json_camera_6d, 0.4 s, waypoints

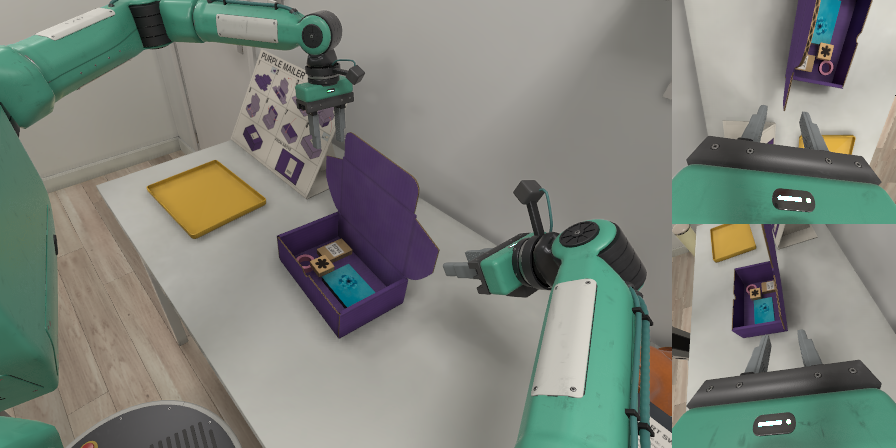R 200 62 622, -42 10 90, 84 -35 43, 40. L -16 -183 851, 7 84 54, -84 34 -43, 49. Base. Camera 660, 2 -76 -65
{"right": {"position": [0.200, 0.062, 0.622], "rotation": [-0.354, -0.933, -0.063, 0.836, -0.346, 0.426], "gripper": 0.040}, "left": {"position": [-0.016, -0.183, 0.851], "rotation": [0.543, 0.419, -0.727, -0.837, 0.341, -0.428], "gripper": 0.049}, "base": [0.000, 0.000, 0.000]}

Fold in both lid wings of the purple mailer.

{"right": {"position": [0.167, 0.067, 0.686], "rotation": [-0.354, -0.933, -0.063, 0.835, -0.346, 0.428], "gripper": 0.040}, "left": {"position": [-0.012, -0.134, 0.879], "rotation": [0.543, 0.420, -0.727, -0.837, 0.340, -0.429], "gripper": 0.040}, "base": [0.000, 0.000, 0.000]}
